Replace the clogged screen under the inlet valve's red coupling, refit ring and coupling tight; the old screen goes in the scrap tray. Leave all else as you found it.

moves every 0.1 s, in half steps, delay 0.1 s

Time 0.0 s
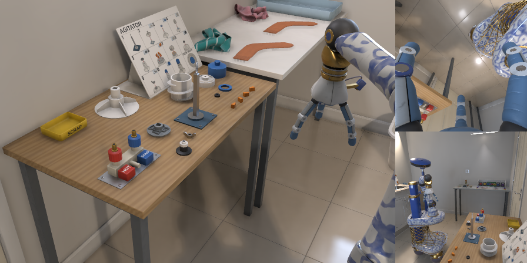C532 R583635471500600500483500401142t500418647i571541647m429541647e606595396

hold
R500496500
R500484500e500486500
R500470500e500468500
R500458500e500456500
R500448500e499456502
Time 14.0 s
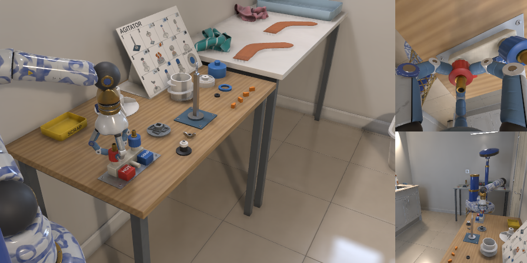C532 R443672489499600500597500526032t500476632i521511632m478512632e371590456

R506498500500386497500e528456474
R506498500500386497500m524486482
R506498500500386497500e533456471
R507498501501384499500
R507498501501384499500e542460471
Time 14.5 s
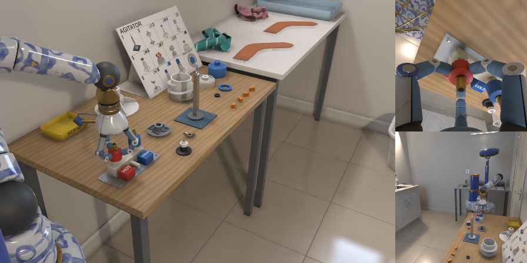C532 R443672489500600500527500596032t500475632i521510632m478512632e379579449

R507498501500386497500
R507500501500386497500
R507500501501386499500e546468472
R507500501501386499500
R507500501500386497500i475490482m523485481
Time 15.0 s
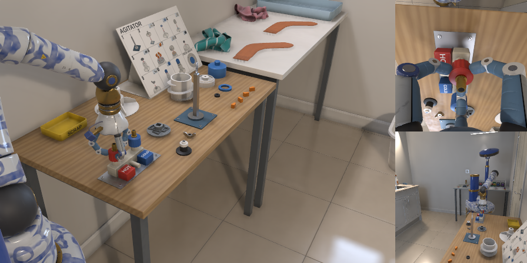C532 R443672489499600500430499572032t500476632i522510632m479513632e391570441

R507500501500386497500e539480480
R507500501500386497500
R506500503501386499500
R506500503501386499500e532490484
R506500503500392497500e535490484
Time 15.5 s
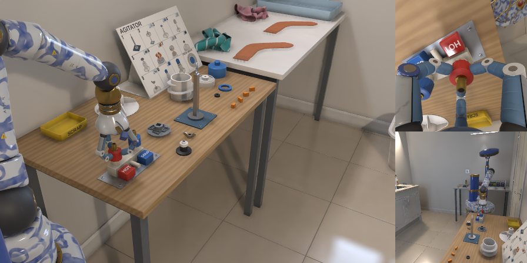C532 R443672489499600500403499477032t500477632i521512632m478513633e400565435

R506500503500418497500
R506500503501444499500e532492484
R504500501500460500500e538492484
R504502501500464500500
R504502501500466500500
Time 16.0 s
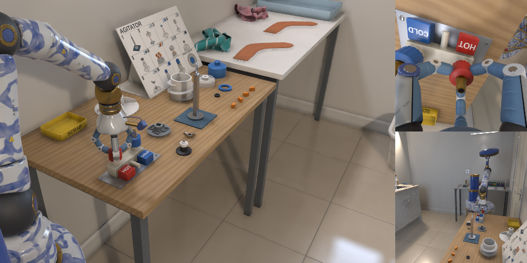C532 R443672489500600500434500425032t500477632i520513632m477512633e409563431

R503502500500466500500
R504500501500476500500
hold
Ri478486483
hold
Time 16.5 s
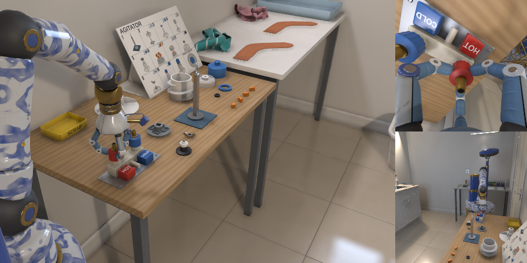C532 R443672489500600500452500413032t500477632i519513632m476512633e418562427

Rt500514491i481488486m523487484
R503500500t500506497i491495496m511494495
R500500500500504500500t500499500i499500500m500500501
R499500499500506500500i501501500m499500500
R496502499500508500500t500498500i501501500m499501500
R496502499500524500500t500498499i502501499m499501499
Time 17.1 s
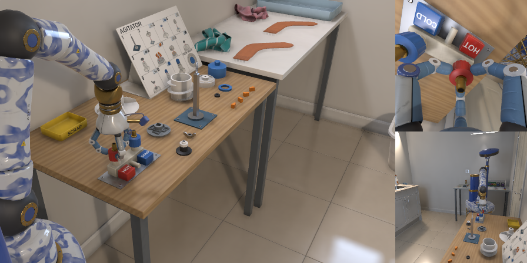C532 R443672489500600501449501414036t500475632i521514632m475513634e418562427

R499502499500546500500t500495500i504502500m497502500
R500500500499574501500t500493501i506503500m497503501
R500500500499598501500t500495500i505502500m498502499
R500500500501610501500t500498500i503500500m500501499
R500500500501614501500
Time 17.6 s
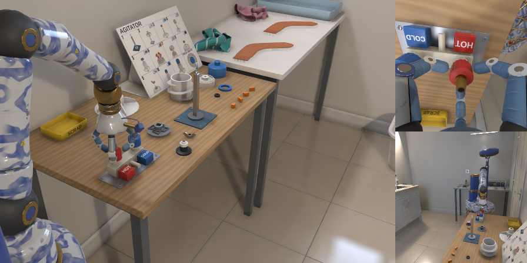C532 R442672489500600500409500458047t500468633i526517632m472515633e416562427

R500500500500616503500
R501500501500616503500
R503500500499614501500
R501500499500614500500
R500500500501614501500
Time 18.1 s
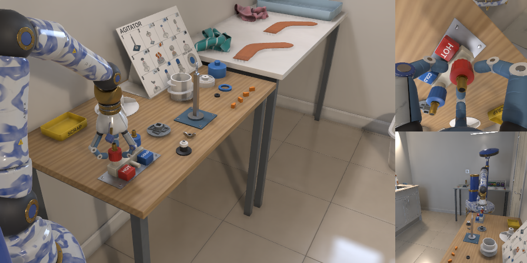C532 R443672489500600500417500556047t500469632i527516632m473515632e414562428

R500500500501616501500
R501500501500616503500
R500500500500614503500
R500500500501614501500
R500500500500614500500
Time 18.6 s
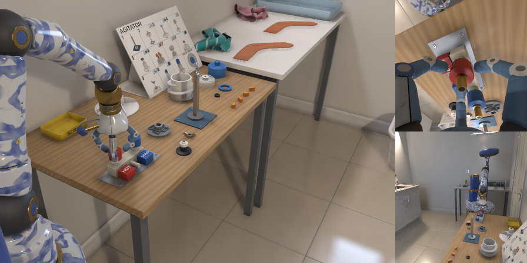C532 R443672489500600500507500600047t500469632i527516632m473515632e412562429

R500500500500614503500
R500500500500614503500
R500500500501614501500
R500500500500616500500
R501500499501616501500
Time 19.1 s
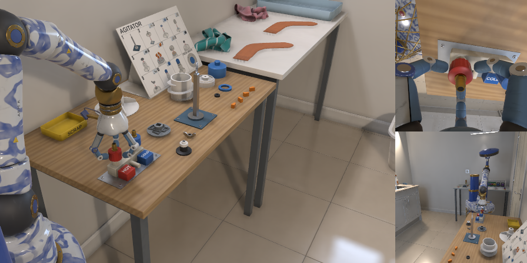C532 R443672489500600501589500545047t500469632i527516632m473515632e409563431

R501500501501614501500
R501500501500614503500
R501500501500614503500
R500500500500614500500
R499498499500614500500
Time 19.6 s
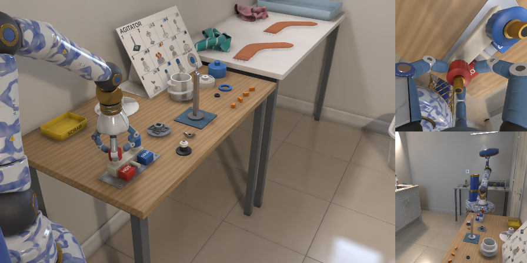C532 R443672489499600500584501446047t500469632i527516632m473515632e404564433

R500500500501614501500
R501500499500614503500
R500500500500614503500
R501500501500612500500
R500500500500578500500
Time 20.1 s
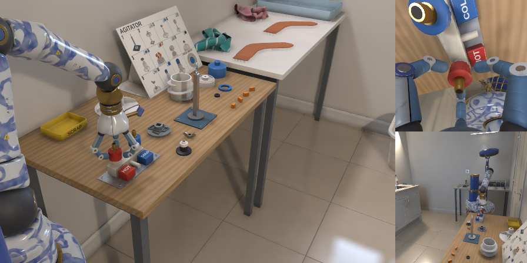C532 R443672489499600501496501400047t500469632i527516632m473515632e398566437

R500500500500534500500
hold
hold
R497500500500496500500t500501500i499499500m501500500
R496500501t500504500i496498500m504498500
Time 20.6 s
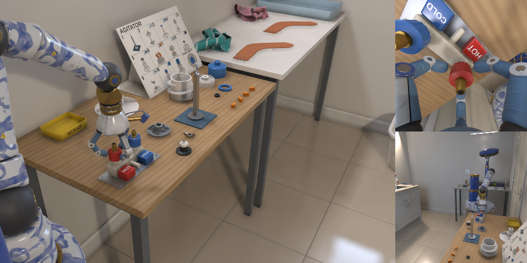C532 R443672489500600500472500404047t500469632i527516632m473515632e397567437

R496500501500494500500
R497500500500490500500i496498500m504498500
R499498499500474500500t500506500i496498500m504498500
R500498500500452500500i496497500m500501500
R500500500499422499500i501500500m499501500
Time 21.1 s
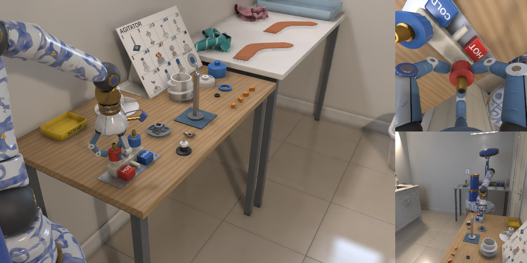C532 R443672489500600501492501400036t500475633i522514633m477513633e398566436

R500500500499398499500t500500499i497497498m504498498
R500500500500388500500t500505496i490493494m512493494
R501500499500386500500t500510493i483490489m518490489
R501498499501386499500t500512493i483490488m518491488
R500498500500384497500i484491489m518492489
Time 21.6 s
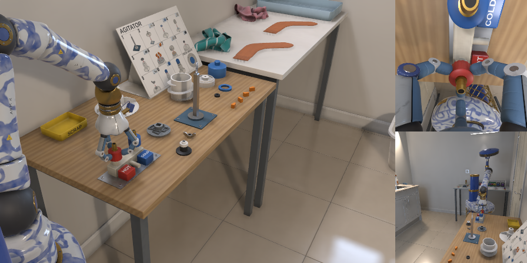C532 R442672489500600500571500430033t500476632i521512632m477512632e405564433

R500498500499386499500t500511494
R501498501499386499500
R503498500500386500500
R503498500500386500500
R503498500500386500500
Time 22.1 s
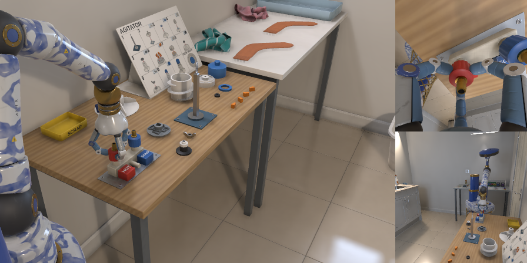C532 R442672489499600500597501526033t500476632i521512632m478512632e409563431

R501498501500384497500
R501498501500384497500
R501498501501386499500
R501498501500386500500
R501498501499384499500
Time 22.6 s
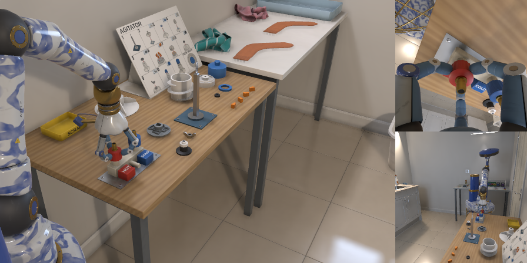C532 R442672489500600500517500599033t500476632i521511632m478512632e413562429

R501498501499384499500
R501498501501386499500
R501498501501386499500
R501498501501386499500
R501498501499384499500
